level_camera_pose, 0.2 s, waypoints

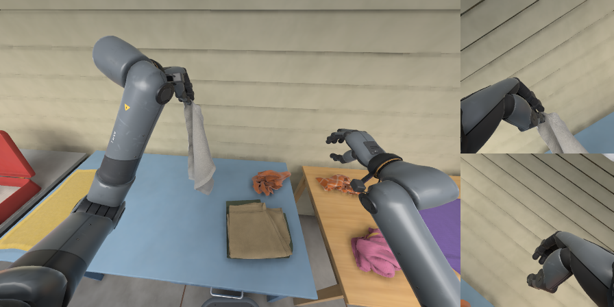R 338 330 380, -5 75 66, -5 -67 74, 31, tips 17 23 124, 26 70 124, 6 70 125, -15 70 121. L -135 208 485, 18 91 37, -9 39 -92, 0, tips 17 -37 124, 24 -55 126, 6 -52 126, -13 -47 121. Base. Head 0 43. Camera 1622, 0 68 73, 100 0 0
R584582345495575566495433574031t500500500i500500500m500500500r500500500 L466552371518591537491539408000t500500500i500500500m500500500r500500500 B500500500 E500500

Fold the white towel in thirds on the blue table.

R584582345495575566495433574030i500501500 Lt503470486i498520491m500512493r500499500
